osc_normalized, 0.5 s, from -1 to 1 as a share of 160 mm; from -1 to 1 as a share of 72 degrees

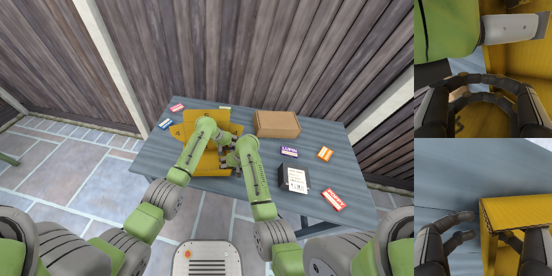R 490 -117 801, 14 16 -98, -2 99 16, 26, tips 19 -21 131, 18 21 131, -18 21 130, -18 -21 130. L 581 -129 866, 19 -54 -82, 19 84 -51, 0, tips 18 2 127, 18 -8 128, -18 -5 130, -18 5 130. Base. Head 0 52. Camera 101 1 1546, 62 0 -79, 0 -100 0

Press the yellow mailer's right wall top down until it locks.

[0.012, -0.003, -0.012, 0.001, 0.002, 0.000, 0.58, 0.000, 0.000, 0.000, 0.000, 0.000, 0.000, 0.000, 0.000, 0.000, 0.000, 0.000, 0.000, 0.014, 0.000, 0.257, 0.006, 0.003, -0.004, 0.77, -0.001, 0.187, 0.061, 0.000, -0.241, 0.097, 0.000, -0.244, 0.107, 0.000, 0.250, 0.107, 0.000, 0.000, 0.000, 0.000, 0.000]
